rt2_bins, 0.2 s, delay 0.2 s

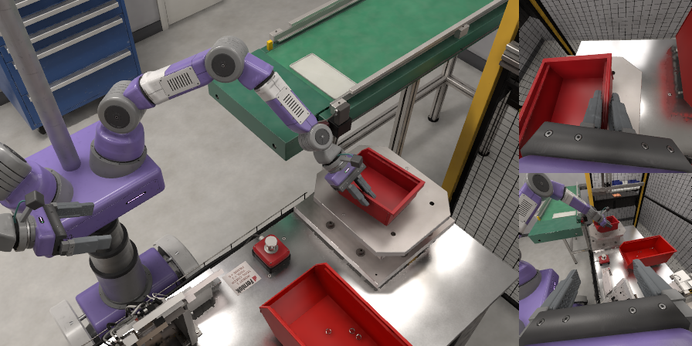R 408 -84 484, 17 87 -46, 99 -13 11, 94. L 577 563 198, 68 26 -68, 6 -95 -31, 17. Camera 1116 -207 1378, -51 39 -76, 63 78 -3

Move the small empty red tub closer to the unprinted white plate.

0 128 128 128 128 128 128 0 125 123 123 128 128 128 255
